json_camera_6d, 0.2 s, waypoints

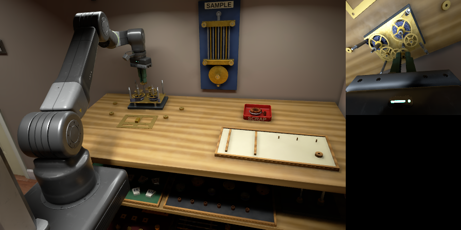R -156 -185 1349, 8 88 47, -80 -22 55, 10. Base. Camera 592, -8 -88 -47
{"arm": {"position": [-0.156, -0.185, 1.349], "rotation": [-0.591, 0.424, -0.686, -0.802, -0.222, 0.554], "gripper": 0.010}, "base": [0.000, 0.000, 0.000]}

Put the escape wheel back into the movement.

{"arm": {"position": [-0.157, -0.182, 1.349], "rotation": [-0.591, 0.424, -0.686, -0.802, -0.222, 0.554], "gripper": 0.000}, "base": [0.000, 0.000, 0.000]}
